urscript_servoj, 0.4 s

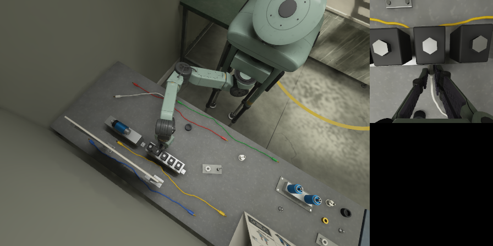R joints 63 102 -78 87 -80 98 28, 763 -174 59, 7 0 -100, -4 -100 0, 14. Torso joints 579. Base. Camera 920 -11 968, -34 -14 -93, -54 84 7
servoj([1.1002, 1.7848, -1.3667, 1.5125, -1.4014, 1.7185, 0.4920])
rq_move(225)
set_torso([0.579])
set_base([0.000, 0.000, 0.0000])

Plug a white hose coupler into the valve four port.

servoj([1.1073, 1.7828, -1.3632, 1.5227, -1.4126, 1.7007, 0.4947])
rq_move(255)
set_base([0.000, 0.000, 0.0002])
